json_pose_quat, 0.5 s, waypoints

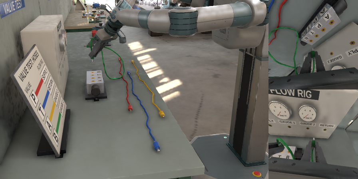R 809 -118 185, 71 -6 -70, -9 -100 0, 15. L 800 21 164, 51 -42 -75, 66 75 3, 15. Base. Camera 805 1400 526, -14 -92 -38, -99 16 -2
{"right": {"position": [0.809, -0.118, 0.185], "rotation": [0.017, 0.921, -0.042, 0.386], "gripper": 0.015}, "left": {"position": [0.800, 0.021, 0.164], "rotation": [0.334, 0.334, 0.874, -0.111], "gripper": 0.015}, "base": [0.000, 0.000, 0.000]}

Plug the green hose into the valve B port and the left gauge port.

{"right": {"position": [0.817, -0.106, 0.175], "rotation": [0.001, 0.922, -0.002, 0.386], "gripper": 0.000}, "left": {"position": [0.804, 0.013, 0.128], "rotation": [0.360, 0.314, 0.868, -0.131], "gripper": 0.000}}
